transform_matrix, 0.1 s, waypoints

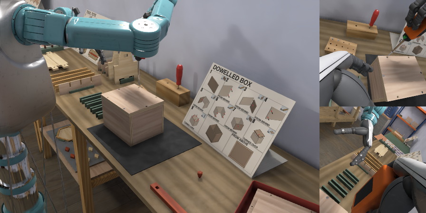R 434 -343 341, -10 11 -99, 38 92 6, 34, tips 1 22 122, 22 68 124, 6 73 127. L 372 -163 287, -62 -58 -52, -78 37 51, 96, tips 16 13 123, 21 -104 125, 4 -106 126. Base. Camera -672 -934 739, 80 35 -48, 41 -91 1
right matrix: -0.919 0.380 -0.102 0.434 0.370 0.923 0.106 -0.343 0.134 0.060 -0.989 0.341; gripper: 0.034; thumb: 0.001 0.022 0.122; index: 0.022 0.068 0.124; middle: 0.006 0.073 0.127
left matrix: 0.107 -0.776 -0.621 0.372 -0.726 0.366 -0.582 -0.163 0.679 0.513 -0.524 0.287; gripper: 0.096; thumb: 0.016 0.013 0.123; index: 0.021 -0.104 0.125; middle: 0.004 -0.106 0.126
base: 0.000 0.000 0.000

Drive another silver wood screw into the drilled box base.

right matrix: -0.919 0.382 -0.102 0.433 0.371 0.922 0.111 -0.342 0.136 0.065 -0.989 0.342; gripper: 0.020; thumb: 0.010 0.057 0.111; index: 0.021 0.052 0.118; middle: 0.005 0.052 0.119
left matrix: 0.103 -0.778 -0.620 0.372 -0.727 0.367 -0.581 -0.163 0.679 0.511 -0.527 0.287; thumb: 0.015 0.013 0.123; index: 0.021 -0.106 0.125; middle: 0.004 -0.107 0.126
base: 0.000 0.001 0.001
